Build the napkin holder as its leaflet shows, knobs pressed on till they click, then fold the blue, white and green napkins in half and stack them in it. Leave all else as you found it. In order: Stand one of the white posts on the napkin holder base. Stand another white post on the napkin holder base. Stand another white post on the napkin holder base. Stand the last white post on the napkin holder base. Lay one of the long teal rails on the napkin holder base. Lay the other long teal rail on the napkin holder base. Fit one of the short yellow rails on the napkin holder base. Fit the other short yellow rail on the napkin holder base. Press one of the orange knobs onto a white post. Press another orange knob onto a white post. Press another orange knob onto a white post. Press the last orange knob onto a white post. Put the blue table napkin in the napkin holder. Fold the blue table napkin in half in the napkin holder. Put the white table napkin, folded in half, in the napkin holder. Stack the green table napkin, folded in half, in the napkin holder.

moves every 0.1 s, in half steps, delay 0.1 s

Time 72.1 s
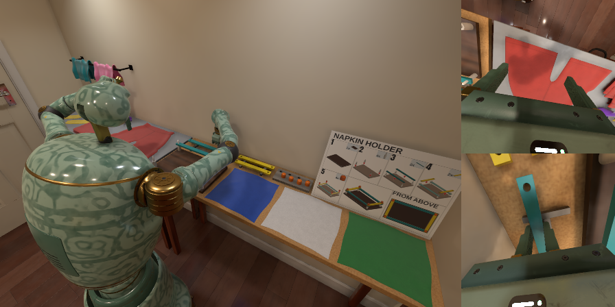C534 R484668496500600500447500415021e493618425 L354628499500600499411500546110e291600475

R489426482
R484422473
R480428462
R473450453
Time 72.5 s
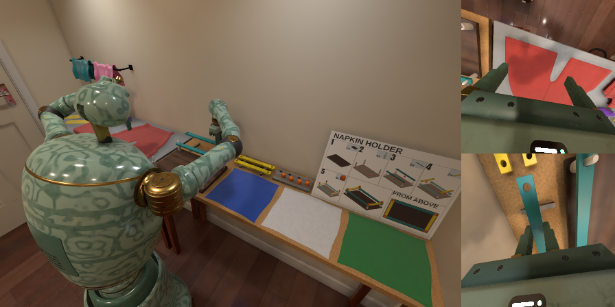C534 R482652492501600500447501415021e497610423 L354628499500600499411500546110e291600475

R470474448
R469488444
R466494437
R463496431
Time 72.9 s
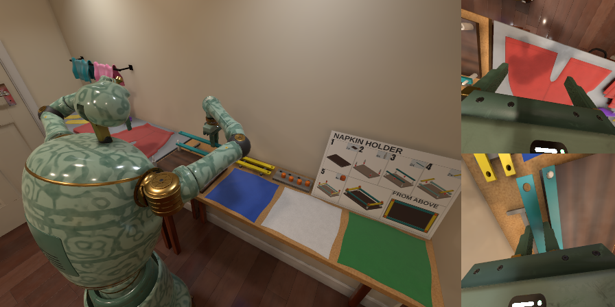C534 R475647480501600501447501415021e504605416 L354628499500600499411500546110e291600475

R459496428
R458498426e523494471
R458498424e518494477
R456498424
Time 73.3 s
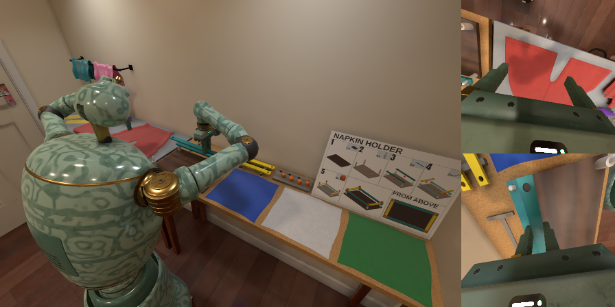C534 R467647464501600501447501415021e510603409 L354628499500600499411500546110e291600475

R456500424
R456500426
R457500428
R459506430
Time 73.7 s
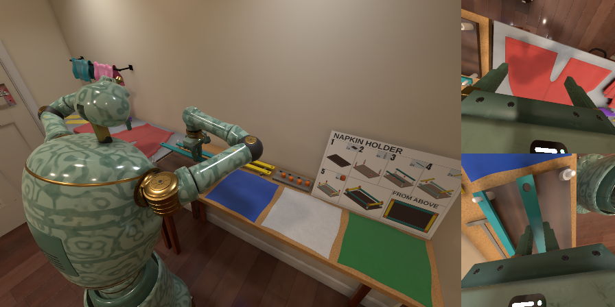C534 R457646448500600501447501415021e514600405 L354628499500600499411500546110e291600475

R460512435
R466512448e500504502
R476510462
R487506480
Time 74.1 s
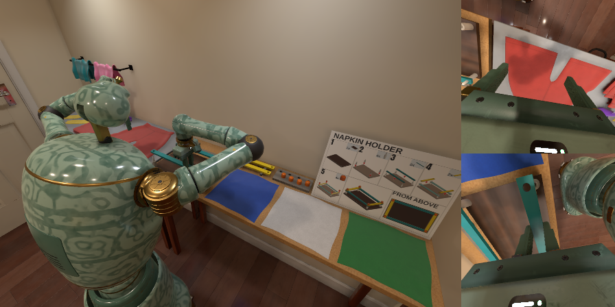C534 R450649436500600500447500415021e514599404 L354628499500600499411500546110e291600475

hold
hold
hold
R500502500
R500504500502498502500
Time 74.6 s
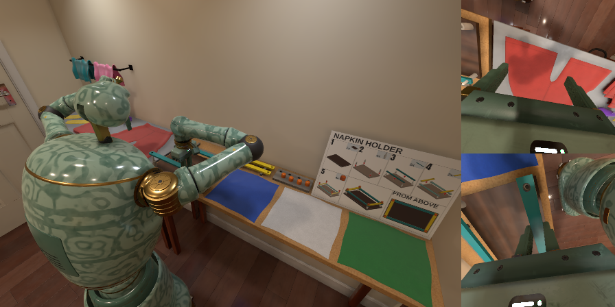C534 R449649434500600500447500415021e514599404 L354628499500600499411500546110e291600475

R500506500
R500506500
R500508498
R500512498
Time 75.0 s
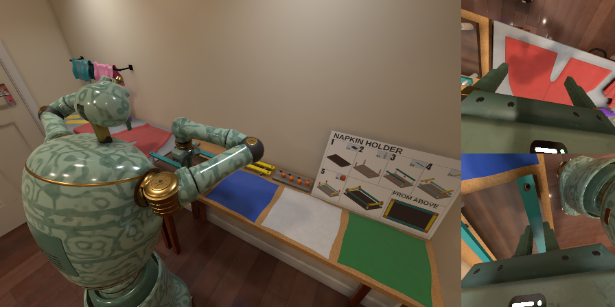C534 R449651435499600500448500414021e514601403 L354628499500600499411500546110e291600475

R500516500
R498518500
R498518500
R500518498
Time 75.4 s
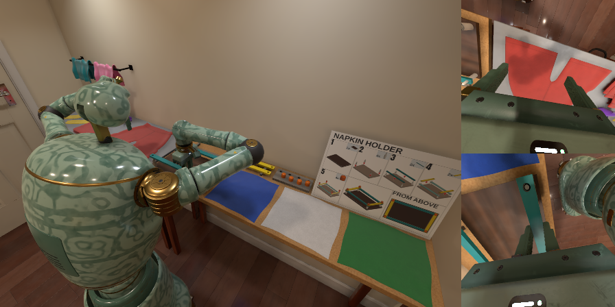C534 R449654435499600500448500414021e514604404 L354628499500600499411500546110e291600475

R500518498
R500518498
R500514500
R500508500
